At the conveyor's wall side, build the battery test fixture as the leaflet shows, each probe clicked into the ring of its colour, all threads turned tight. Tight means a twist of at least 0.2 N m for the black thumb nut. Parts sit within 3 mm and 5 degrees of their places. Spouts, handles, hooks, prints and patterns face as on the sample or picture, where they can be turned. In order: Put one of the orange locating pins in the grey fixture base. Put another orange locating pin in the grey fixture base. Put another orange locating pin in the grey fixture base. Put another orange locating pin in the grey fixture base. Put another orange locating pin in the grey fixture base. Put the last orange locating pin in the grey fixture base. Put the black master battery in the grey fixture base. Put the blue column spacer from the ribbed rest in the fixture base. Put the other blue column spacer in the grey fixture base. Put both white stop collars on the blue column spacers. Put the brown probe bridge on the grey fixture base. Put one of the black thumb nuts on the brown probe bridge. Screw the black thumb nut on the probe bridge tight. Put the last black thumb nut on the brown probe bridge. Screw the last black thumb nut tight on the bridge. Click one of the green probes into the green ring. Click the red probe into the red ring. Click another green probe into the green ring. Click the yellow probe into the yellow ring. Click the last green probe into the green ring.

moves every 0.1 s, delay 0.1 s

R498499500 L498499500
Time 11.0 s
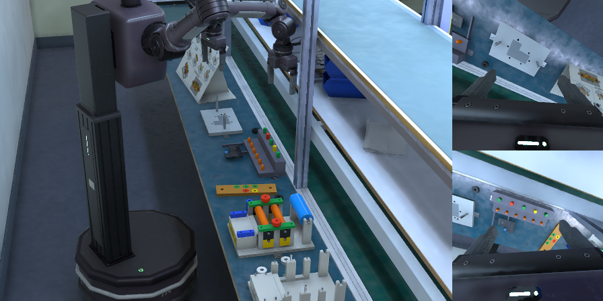C529 R551747798500600500557500418110e491660755 L489757876500600500442500582110e427645905

B501502495
B503507483
L499500501 B506515467
B509521453
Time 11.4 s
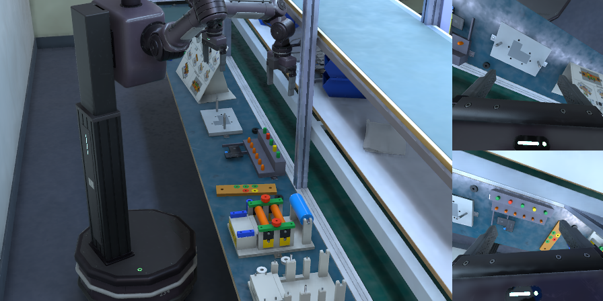C529 R549747795500600500555500416110e489660754 L490757875499600500445499584110e428644906

B512526442
B513529435
B514530432
B514528434
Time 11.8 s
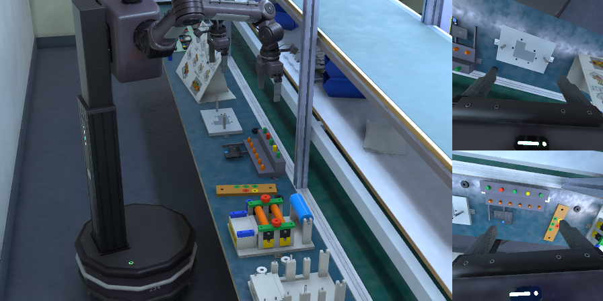C529 R537747783500600500538500408110e472660753 L494757872500600500462500592110e438645913

B512525440
B509521450
B507516464
B504509480
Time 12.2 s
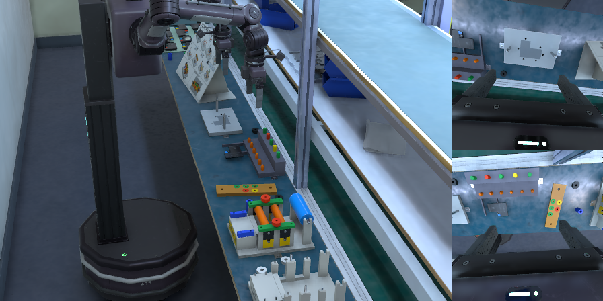C529 R525747772500600500522500402110e454660754 L498757868499600500478500598110e450645917

hold
hold
hold
hold
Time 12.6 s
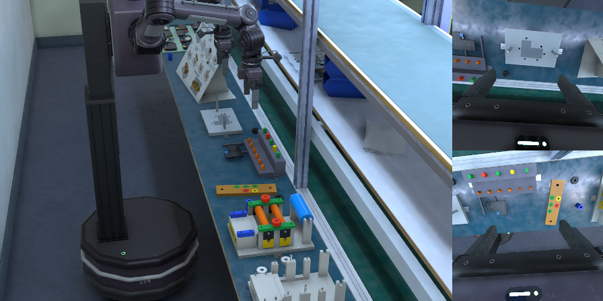C529 R523747771500600500520500402110e451660755 L498757867500600500480499598110e452645918

hold
hold
hold
hold
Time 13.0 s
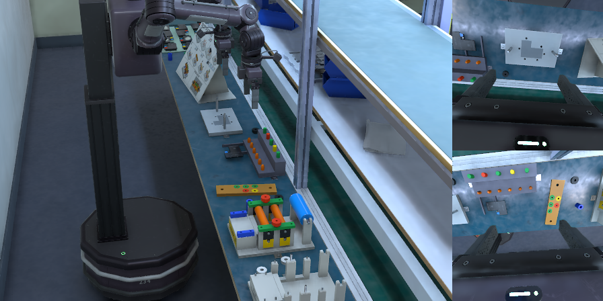C529 R523747771500600500520500402110e451660755 L498757867500600500480500598110e452645918

hold
R499497501 L499498501
R499491501e502493501 L499492501e501494499
R498483501e502485501 L499483501e501485499
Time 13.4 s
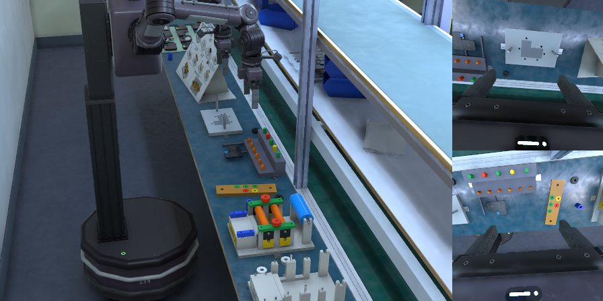C529 R523746771500600500520500402110e451660755 L498756867500600500480500598110e452645918

R498477501e502479501 L498477501e501480499
R498475501e502478502 L498475501e500479499
R498476501e502479502 L498477501e500480499
R499479501e503480501 L499479501e501481499
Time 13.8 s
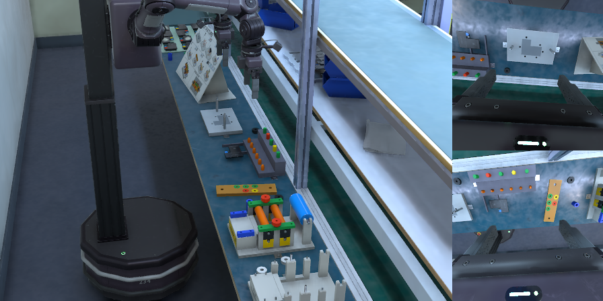C529 R523736771500600500520500402110e451652756 L498746867500600500480500598110e451636919

R499480501e503480501 L499480501e502481498
R499480501e503480500 L499481501e503481498
R498484501e504482499 L498485500e505482497
R498492501e504489499 L498492501e505490497
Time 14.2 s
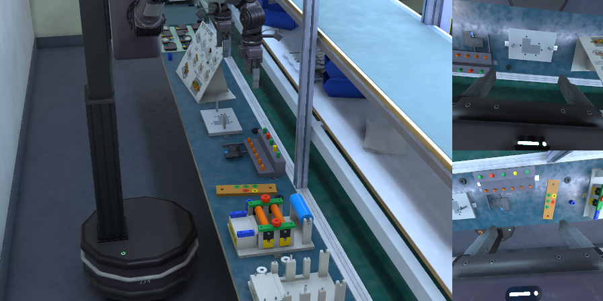C529 R523728771500600500520500402110e451643756 L498737867500600500480500598110e451627919

hold
hold
hold
hold
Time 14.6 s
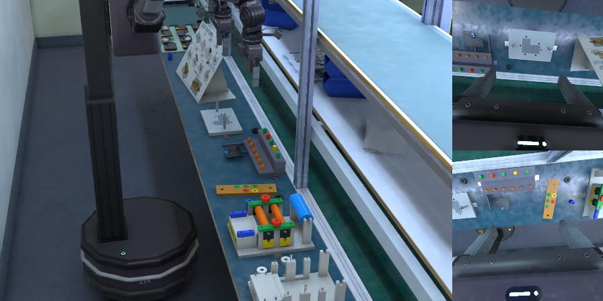C529 R523727771500600500520500402110e451640755 L498737867499600500480500598110e452624918

hold
R498499500
R497500498500501500500
R497502495501503499500
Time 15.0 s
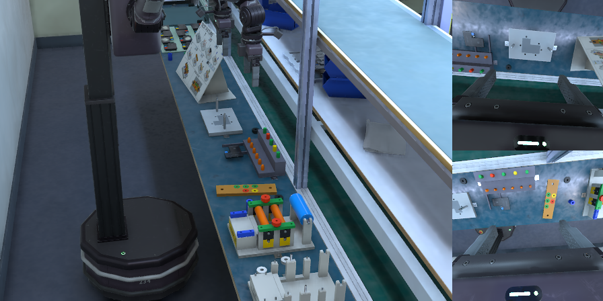C529 R523727771500600500520500402110e451640755 L498736868500600500480500598110e452624918

R495504492502504499500
R493508489502505499500
R492511487503507499500
R491514488504508499500
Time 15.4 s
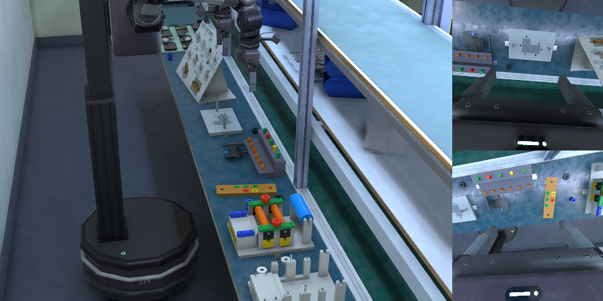C529 R521730766501600503513503401110e448643752 L498736867500600500480500598110e452624918

R490517489504508499500
R489522491505508499500e491525484
R489526495506508500500e493530483
R489530500506507501500e496531485
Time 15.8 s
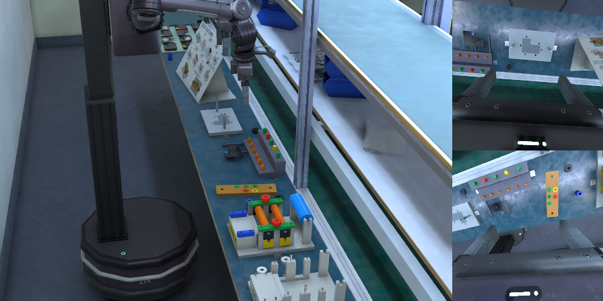C529 R518739762503599511501511401110e443651746 L498736868500600500480500598110e452624918

R490533507506506501500e498533487
R491535515506504502500e502536488
R493536521506503502500e505537490
R495536528506501502500e510538493
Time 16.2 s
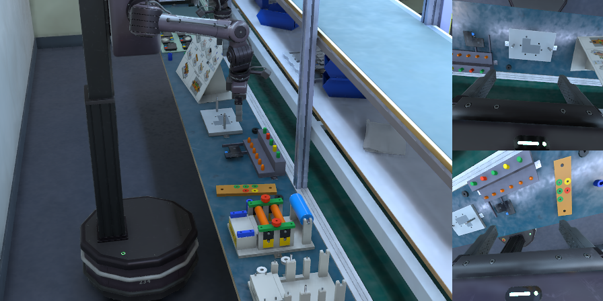C529 R514755766502598520492520402110e441666740 L498736867500600500480500598110e452624919

R497535534506499502500e513538495
R498532538505497503500e519536498
R499528542503495502500e524531503
R500525544502494502500
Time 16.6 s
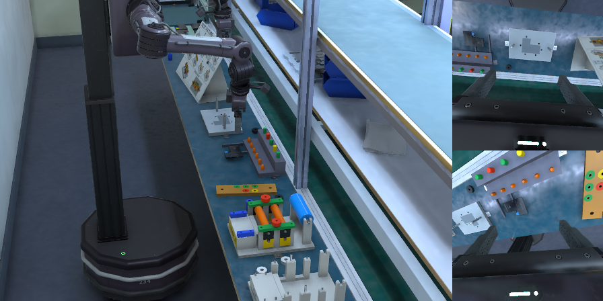C529 R513770781497596528494528404110e447681738 L498737867500600500480500598110e452624918

R501521544500492501500e529524508 Le501501498
R501517541499491500500e530518510
R503513541497489499500e535514514
R502511535495489499500e533509515
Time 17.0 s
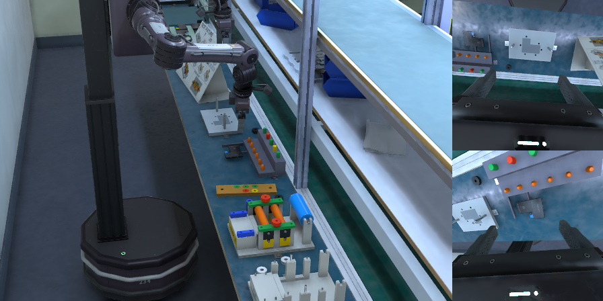C529 R514779799492596527505528404110e458691741 L498736867500600500480500598110e452624918

R503508528494490498500e530503515
R503505523494491497500e529499516
R504502518493491496500e525496515
R504501513493492496500e523494515 L498499500
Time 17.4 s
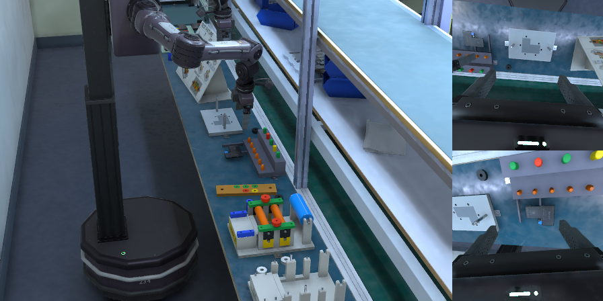C529 R516783811492598517521518404110e472693747 L498736868500600500480500598110e452624918

R505500509493492496500e519492513
R506499506493493496500e519491514
R505498504494495497500e515492512
R504498502495496497500e511493509
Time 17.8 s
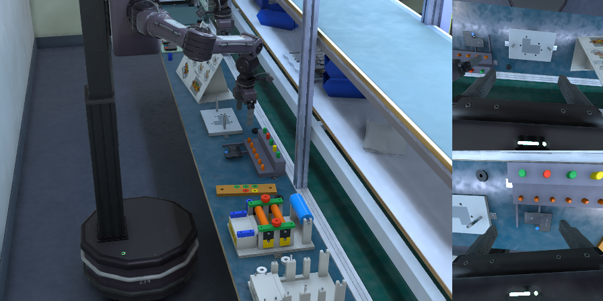C529 R519783814497600506532507406110e480690753 L498737867500600500480500598110e452624918

R503498501496497497500e510494508
R502498500497498498500
hold
hold
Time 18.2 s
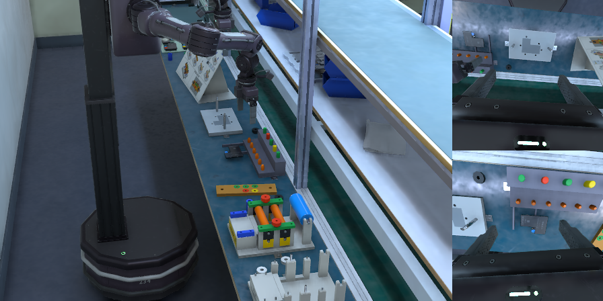C529 R521782814500600500536500407110e484687756 L498737867500600500480500598110e452624918

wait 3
R498498501
hold
R498499501
hold
hold
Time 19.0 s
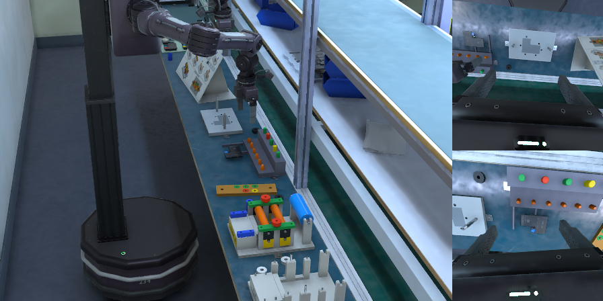C529 R521782814500600501536501407110e484687756 L498736867500600500480500598110e452624918

R501511506499500500460 L497500514500494500500
R504525512499499500460 L495501529500488500500
R506537517500499499460 L494502539500485500500
R507543518e519516524 L492502543500482500500e497501534
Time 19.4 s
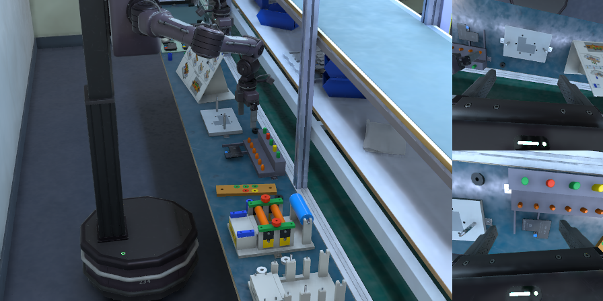C529 R522790817500600500537500407110e487689759 L497737875500600500469500595110e451624923

R504539513500500499460 L492502544500481500500e499505541
R502528507500500499460 L492502544500482500500e499510545
R500515502500500500460 L491502543500482500500e498513546
R498504500500500500460 L491502543500481500500e497519548
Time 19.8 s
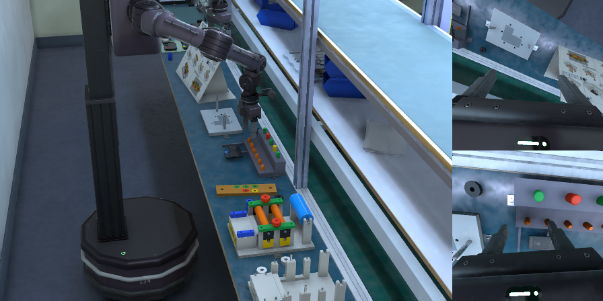C529 R524805822500600499537499407070e493696767 L494738895500600500443500582110e449626941

R498499501500500499460 L492502544501481500500e496524549
R499499501500500500460 L492502545501482500500e491525546
R500499501500500500470 L492502544500482500500e488526543
L492502544500482500500e485529541
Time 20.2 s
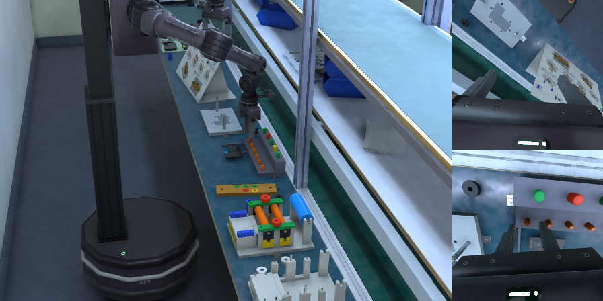C529 R524806822500600500537500407033e493696768 L491739914500600499422500563110e446635963

R498499500 L492502544501482500500e481525534
L492502544501481500500e478518525
L492502543501481500500e476514521
L492502543501482500500e475514519
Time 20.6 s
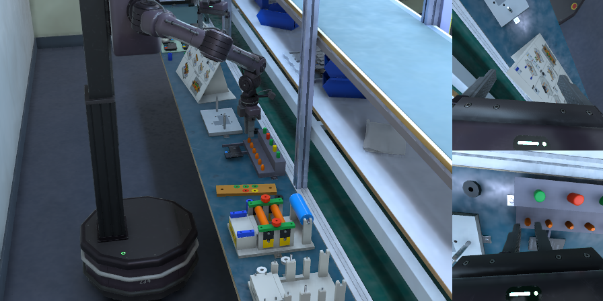C529 R524806822500600499537499407024e493696768 L488740933500600499408500538110e436646979

L493502543501482500500e476515517
L493502543500482500500e477516515
L493502543500482500500
L493502542501482500500
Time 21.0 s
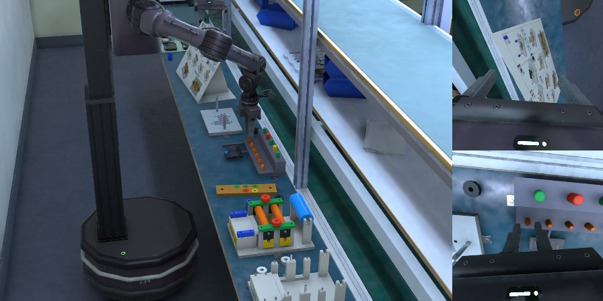C529 R524806822500600500537499407024e493696768 L485742952500600499401500511110e424653987

L493501537501484500500e484523511
L494501530501487500500
L496500516501492500500
L499499504
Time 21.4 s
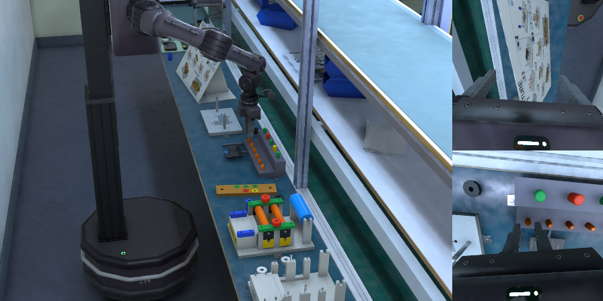C529 R524806822500600499537499407024e493696768 L483743967500600499401500489110e415663993

hold
hold
hold
hold
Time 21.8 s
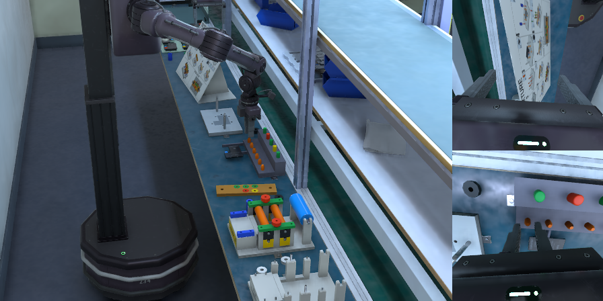C529 R524806822500600499537499407024e493696768 L483742967500600500401500488110e415663993

L498498500
R500499499 L498498499
hold
hold
hold
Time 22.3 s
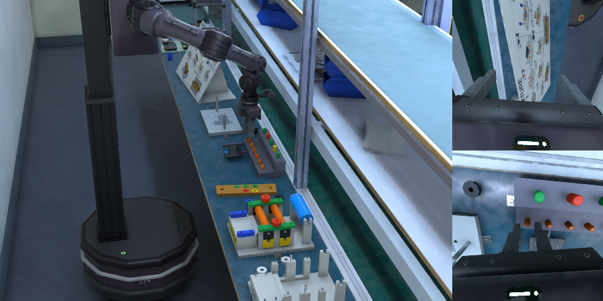C529 R524806822500600499537499407024e493696768 L483742967500600500401500488110e414663993

R499512500
R498522500500500500476 L498499500
R498518499
R500508499
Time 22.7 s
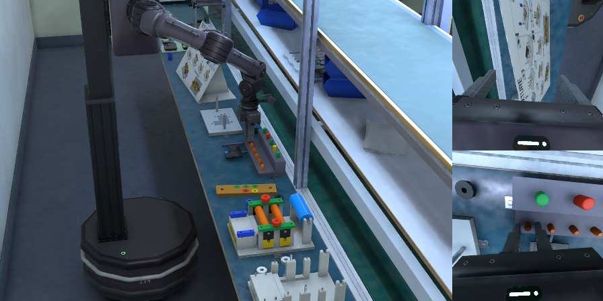C529 R524812822500600499537499407024e494699769 L483742967500600500401500488110e414663993

R500502500
hold
hold
hold
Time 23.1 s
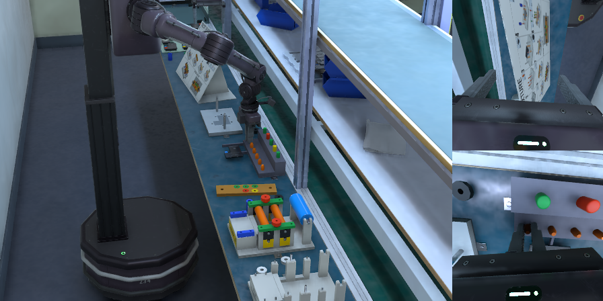C529 R524813822500600499537499407011e494700770 L482742967500600500401500488110e414663993

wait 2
R499489499
R498480501500499500500
R494478512500494500500
R488480523500489500500
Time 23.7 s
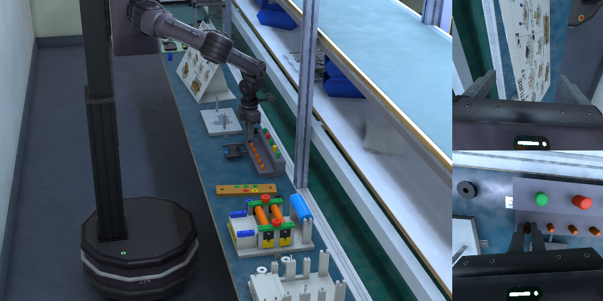C529 R524808822500600500537499407011e493698768 L483742967500600500401500488110e414663993

R486485532500485500500
R483490537500482500500e515498525
R482493539500481500500e516497528
R482493539500481500500e515500531
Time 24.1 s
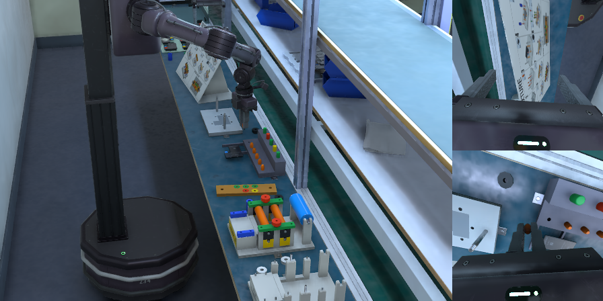C529 R518802835500600500557499418011e498696775 L483742967500600500401500488110e414663993

R481493539500481501500e514500532
R481493539500481501500e513499534
R482493539500481500500
R482492539501481500500
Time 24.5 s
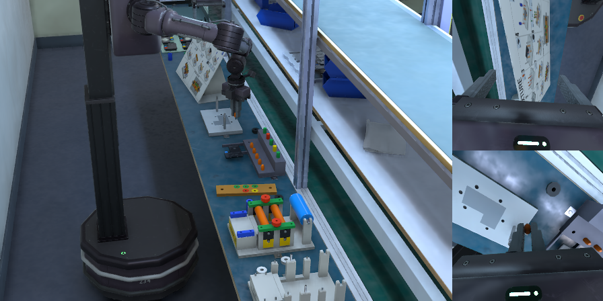C529 R510799853500600499578500437011e504696788 L483742968500600500401500488110e414663993

R482493539501481500500
R482493538500481500500
R482495537500481500500e504497539
R484499534500482500500
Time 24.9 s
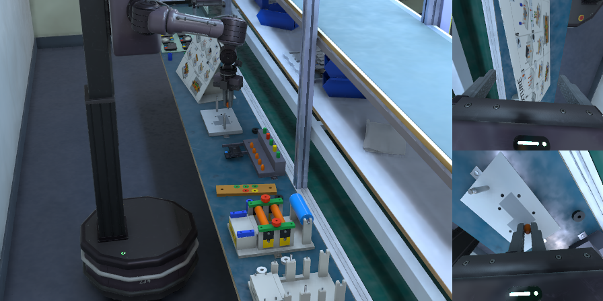C529 R503796871500600499593500463011e507696804 L483742968500600500401500488110e414663993

R486509527500486500500
R490519520501490500500
R494527511
R497527503500498500500
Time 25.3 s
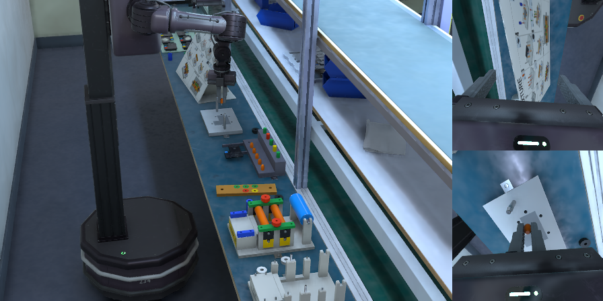C529 R497800884500600499599500484011e507698818 L482742968500600500401500488110e414664993

R499517500
hold
hold
hold
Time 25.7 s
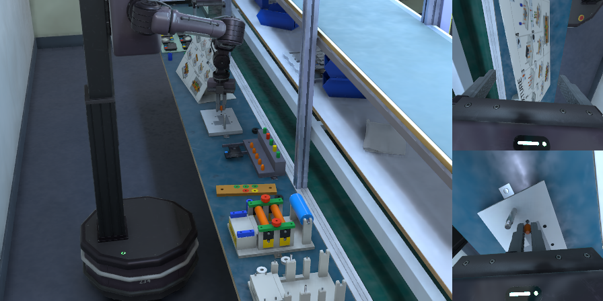C529 R497808885500600499599500486011e505703821 L483742968500600500401500488110e414663993

R499499499
hold
hold
R499499498
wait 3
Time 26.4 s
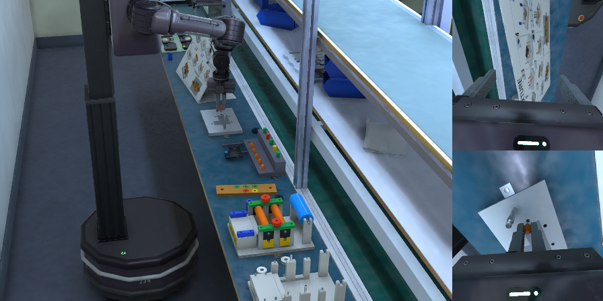C529 R496808885500600499599500486011e505703821 L482742968500600500401500488110e414664993

R500501500
R500504501
R500506500
R500508499
R500511499501500499500
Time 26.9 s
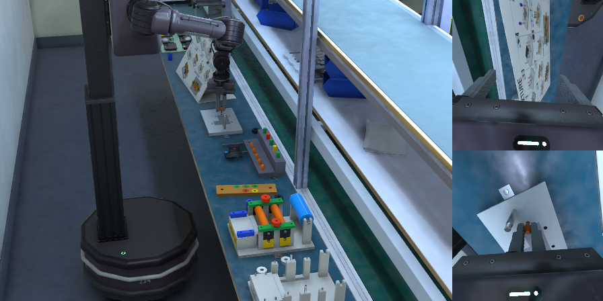C529 R497810885500600499599500486011e505704822 L483742968500600500401500488110e414664993

R499512499
R499513499
R499514499e497506507
R500513499
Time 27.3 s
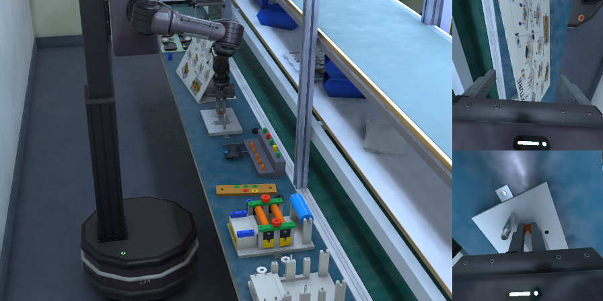C529 R497813885500600500599500486011e504706822 L482742967500600500401500488110e414663993

hold
hold
hold
R499507498500500500510
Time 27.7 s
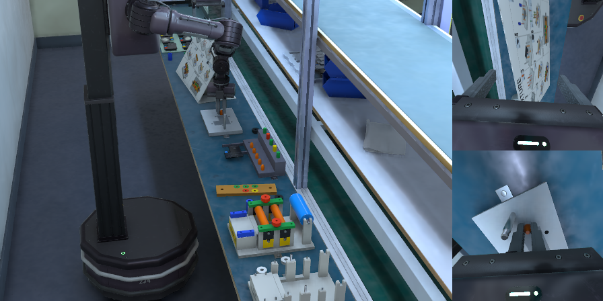C529 R497813885500600500599500486011e504705823 L482742967500600500401500488110e415663993

R499501499500500500508
R499500499
hold
hold
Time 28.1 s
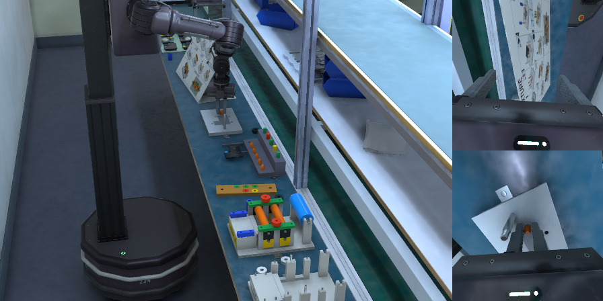C529 R497814885500600500599500486021e505705823 L483742968500600500401500488110e415663993

hold
hold
hold
hold
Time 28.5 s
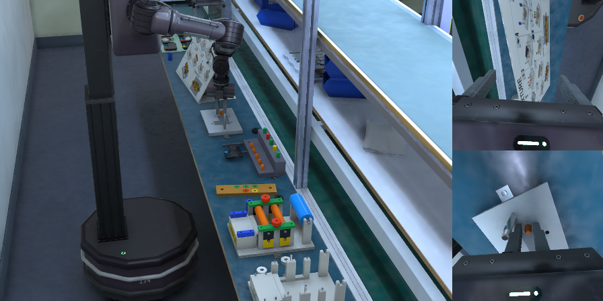C529 R496813885500600500599500486019e505705823 L482742968500600500401500488110e414663993

R500499499
hold
hold
hold
R500486499
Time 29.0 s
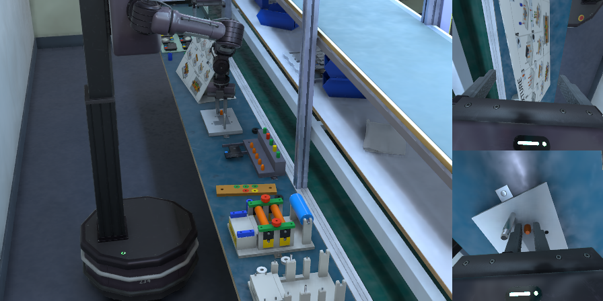C529 R497813885500600500599500486019e505705822 L482742968500600500401500488110e414663993

R500472498500500500505
R502461493
R504458486e506475482
R511468471500502500500e505476469
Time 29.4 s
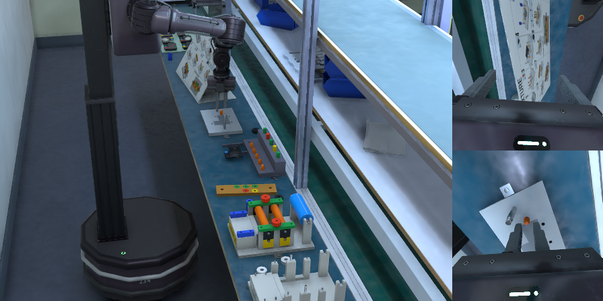C529 R497803884500600500599500486019e506700819 L483742968500600500401500488110e414663993

R516482456500504500500e502483457
R519493448500504501500e498489453
R520498447500504501500
R520501448500504500500
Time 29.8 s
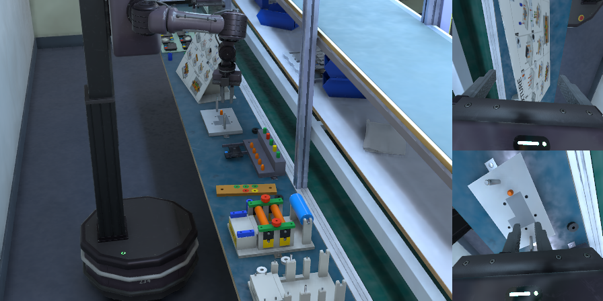C529 R504793867500600500598500482024e507691801 L482742968500600500401500488110e414664993

R520503448500504500500
R520504448499503500500
R520506448499503500500e484496463
R520508448500504500500e483496467
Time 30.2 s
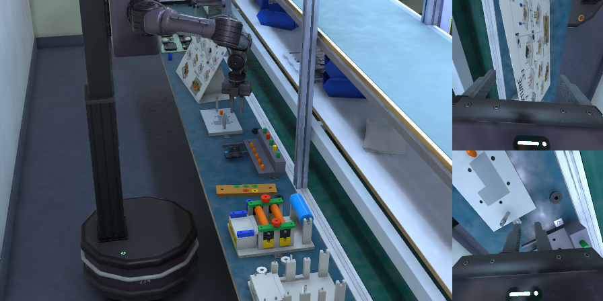C529 R513794845500600500597500477024e501690781 L482742968500600500401500488110e414664993

R520509448500504499500e483496471
R519510449500504499500
R518512452500504500500
R513516464
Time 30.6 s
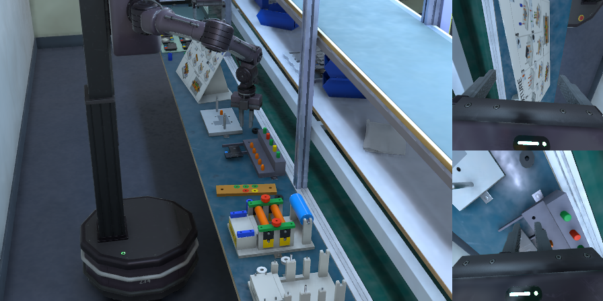C529 R522798822500600500596500471024e493688767 L483742967500600500401500488110e414663993

R508518479
R503512491
hold
hold
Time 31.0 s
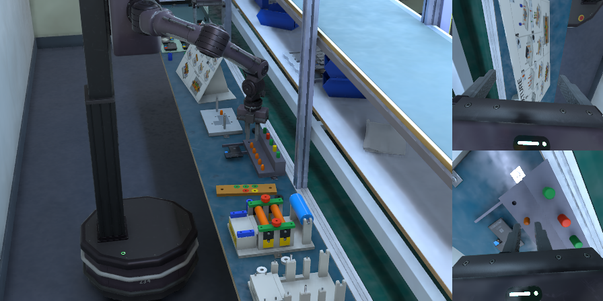C529 R527805811500600500595500469024e491691764 L483742967500600500401500488110e414663993

hold
hold
hold
hold
R499500501
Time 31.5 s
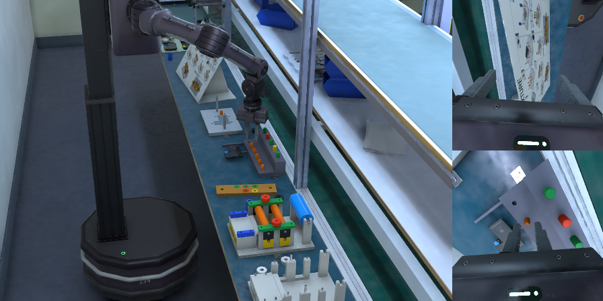C529 R527805811500600500595500469024e491691764 L483742967500600500401500488110e414663993

hold
hold
hold
R499512500
R499522500500501500476
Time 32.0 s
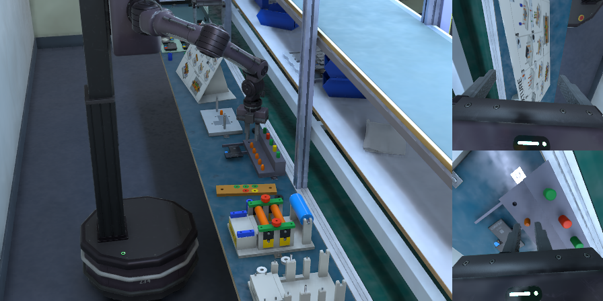C529 R526805812500600500595500469024e491691764 L483742967500600500401500488110e414663993

R498518499
R499508499
R499502499
hold
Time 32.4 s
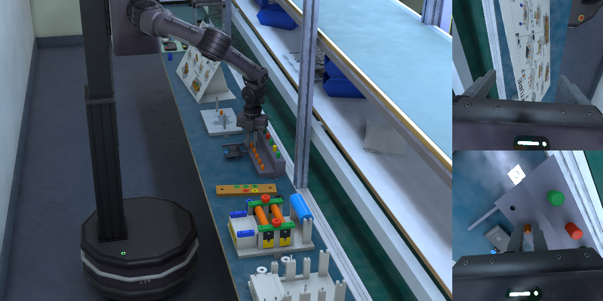C529 R526813812500600500595500468012e492695766 L483742967500600500401500488110e414663993

hold
hold
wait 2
R499487500
R498475503e499487497
